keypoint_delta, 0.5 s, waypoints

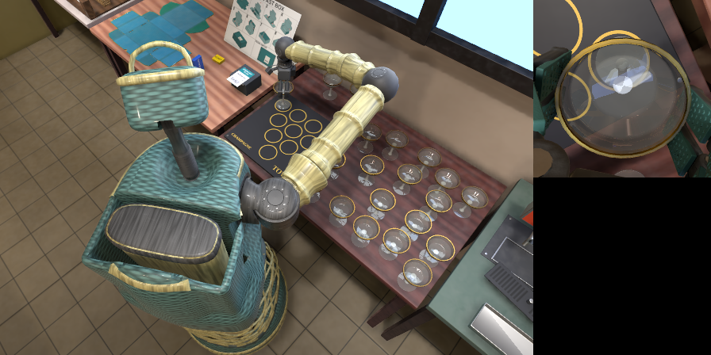R 42 1164 1207, -2 100 0, 6 0 100, 90. Base. Camera 1279, -3 85 53, 100 3 0

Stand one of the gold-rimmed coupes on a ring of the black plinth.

R499504501502499477502501519 B500500500
